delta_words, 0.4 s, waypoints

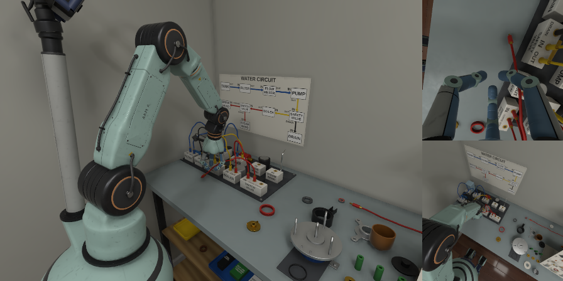R -23 472 865, -13 98 15, 83 2 55, 24, tips 0 -20 147, 17 10 147, -17 10 147. Base. Camera 590, -2 38 93, 100 5 0

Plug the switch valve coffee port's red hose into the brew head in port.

R left 51 down 31 away 57 tipnear 1 cw 34 tipleft 4 open 1t500500500i500500500m499500500 B500500500
